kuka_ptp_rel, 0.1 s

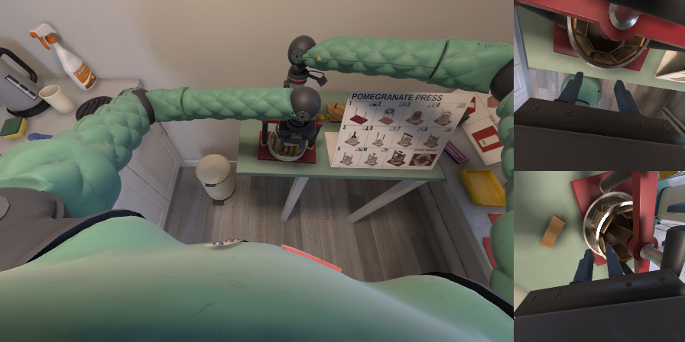R joints 85 28 -100 99 -86 83 -26, 717 -15 159, -20 -2 -98, -97 -10 21, 23. L joints 61 28 -80 123 59 -101 95, 568 -31 143, 10 1 -99, 10 -99 0, 56. Torso joints 835. Base. Camera 131 12 715, 47 9 -88, 19 -98 0

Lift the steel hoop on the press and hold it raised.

R: PTP_REL {A1 -0.36, A2 -0.03, A3 -0.18, A4 0.00, A5 -0.37, A6 -0.30, A7 0.07}
L: PTP_REL {A1 -0.13, A2 0.13, A3 -0.07, A4 -0.45, A5 -0.23, A6 0.37, A7 -0.49}
